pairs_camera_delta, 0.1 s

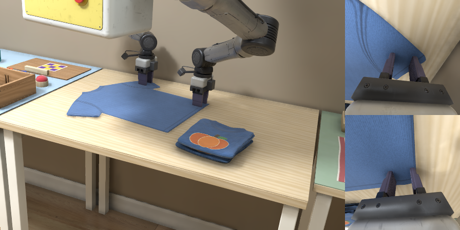R 106 -53 1535, -8 92 38, 48 -30 83, 36. L -116 -148 1718, -8 92 38, 48 -30 82, 36. Base. Camera 1325, 8 -92 -38

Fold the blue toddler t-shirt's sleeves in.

R: position x=-1 y=+3 z=+0 grip=-8 | L: position x=-1 y=+1 z=+0 rotation rx=+0.0 ry=+0.0 rz=+0.0 grip=-7 | base forward=+0 left=+0 turn_left=+0.0
